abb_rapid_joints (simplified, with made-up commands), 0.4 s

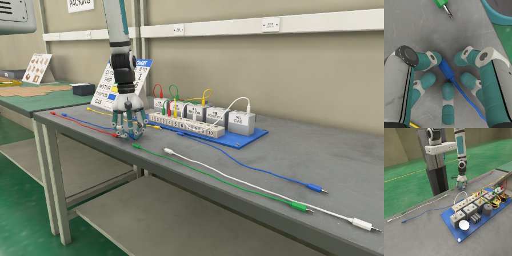R joints -4 60 113 -32 9 -53, 476 4 17, 0 -9 -100, 4 100 -9, 39, tips 0 -28 147, 26 -9 147, 16 22 146, -16 22 146, -26 -8 147. Torso joints 852. Camera -80 -672 302, 77 57 -29, 59 -80 2
MoveAbsJ [-3.5,59.5,112.9,-31.9,9.4,-52.6], v10, fine, tool0;
g_MoveTo 39.1;
Set_thumb [0.0,-28.2,146.8];
Set_index [26.1,-8.6,146.5];
Set_middle [15.8,22.1,146.4];
Set_ring [-16.0,22.1,146.4];
Set_little [-25.8,-8.1,146.7];
Set_torso [851.6];

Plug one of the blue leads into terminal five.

MoveAbsJ [-3.5,60.5,112.2,-32.9,9.0,-51.6], v10, fine, tool0;
g_MoveTo 29.8;
Set_thumb [0.0,-26.5,146.9];
Set_index [18.9,-6.5,146.6];
Set_middle [11.8,16.4,146.5];
Set_ring [-11.6,16.3,146.5];
Set_little [-18.3,-5.7,146.8];
